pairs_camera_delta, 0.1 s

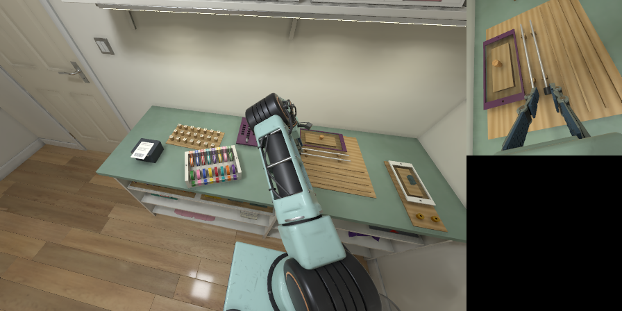R 368 -49 923, 51 56 65, -22 82 -53, 30. Base. Camera 1563, 0 -63 -78

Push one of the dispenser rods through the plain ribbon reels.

position x=-4 y=+8 z=+2 rotation rx=+0.0 ry=-0.3 rz=-0.4 | base forward=+0 left=+0 turn_left=+0.0
